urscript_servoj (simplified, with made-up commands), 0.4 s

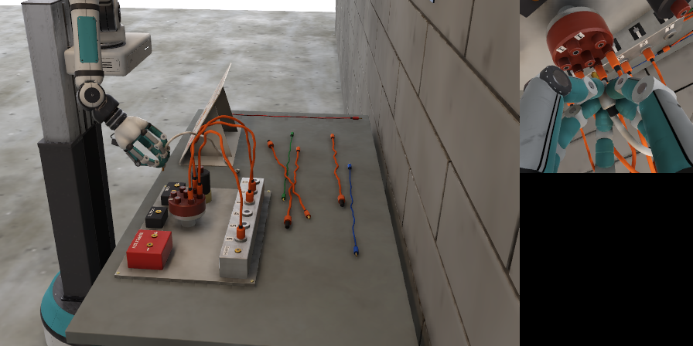R joints 75 46 109 77 45 -147, 363 -462 188, 71 3 -71, 70 6 71, 15, tips 0 -17 144, 13 -4 147, 10 11 144, -10 10 144, -12 -4 146. Torso joints 867. Base. Camera 771 -1884 832, -9 90 -42, 100 10 0
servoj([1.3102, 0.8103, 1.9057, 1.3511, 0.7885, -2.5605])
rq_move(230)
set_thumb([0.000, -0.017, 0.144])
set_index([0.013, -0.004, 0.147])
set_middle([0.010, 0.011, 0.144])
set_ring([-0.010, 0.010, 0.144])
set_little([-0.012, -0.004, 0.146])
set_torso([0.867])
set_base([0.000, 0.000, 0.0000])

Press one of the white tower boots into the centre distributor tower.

servoj([1.3198, 0.8730, 1.8549, 1.4103, 0.8105, -2.5851])
rq_move(255)
set_thumb([0.000, -0.007, 0.138])
set_index([-0.011, 0.004, 0.130])
set_middle([-0.002, -0.003, 0.133])
set_ring([0.003, -0.004, 0.132])
set_little([0.011, 0.005, 0.130])
